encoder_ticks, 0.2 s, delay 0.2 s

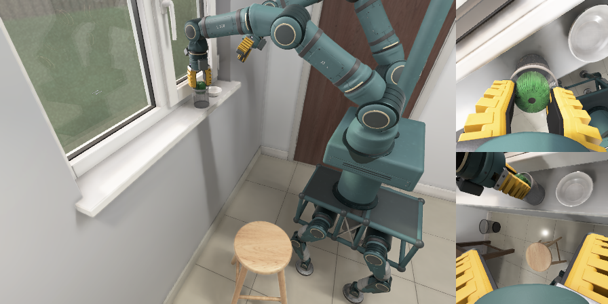R joints -29 35 0 87 11 35 -2, 591 138 1070, 29 58 -76, 43 -79 -44, 87. L joints 0 46 -6 54 -15 76 -32, 692 274 986, 4 -3 -100, -51 -86 0, 36. Torso joints 11. Camera 62 1020 1336, 45 -68 -58, -83 -55 0
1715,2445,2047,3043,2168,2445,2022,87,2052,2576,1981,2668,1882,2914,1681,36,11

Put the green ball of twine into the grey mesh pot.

1715,2445,2047,3043,2168,2445,2022,87,2053,2576,1982,2668,1882,2914,1675,57,11
